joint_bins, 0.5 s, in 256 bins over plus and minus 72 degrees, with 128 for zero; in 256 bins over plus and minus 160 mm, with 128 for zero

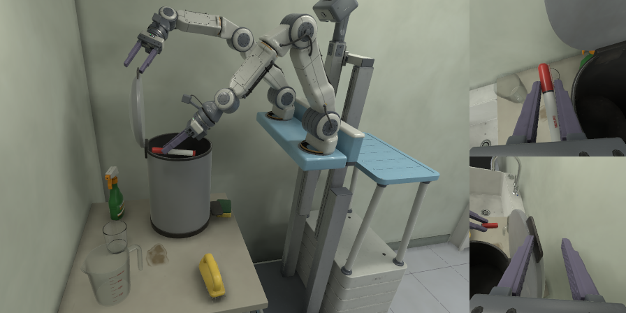R joints -6 37 48 44 60 98, 909 28 623, 47 65 -59, 88 -35 32, 42. L joints 6 21 121 134 14 31, 821 201 400, 75 -9 -65, -18 -98 -7, 19. Torso joints 968. Camera 839 1065 792, -25 -87 -43, -97 24 6

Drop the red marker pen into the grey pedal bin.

128 128 127 127 128 130 133 128 128 128 128 128 128 0 128
